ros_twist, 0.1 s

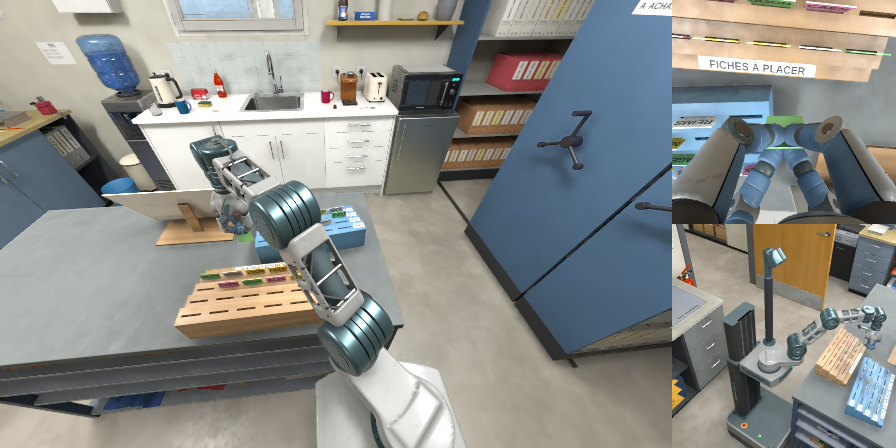R 556 410 185, 4 3 -100, 62 78 5, 3, tips 0 -11 157, 11 0 157, 0 11 157, -11 0 157. Base. Camera 21 156 703, 71 -6 -70, -9 -100 0

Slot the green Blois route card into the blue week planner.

twist: {linear: {x: 0.160, y: -0.125, z: -0.036}, angular: {x: -0.02, y: -0.03, z: 0.14}}
gripper: {position: 0.000}
thumb: {thumb_x: 0.000, thumb_y: 0.000, thumb_z: 0.000}
index: {index_x: 0.000, index_y: 0.000, index_z: 0.000}
middle: {middle_x: 0.000, middle_y: 0.000, middle_z: 0.000}
ring: {ring_x: 0.000, ring_y: 0.000, ring_z: 0.000}
cmd_vel: {linear: {x: 0.000, y: 0.000}, angular: {z: 0.00}}
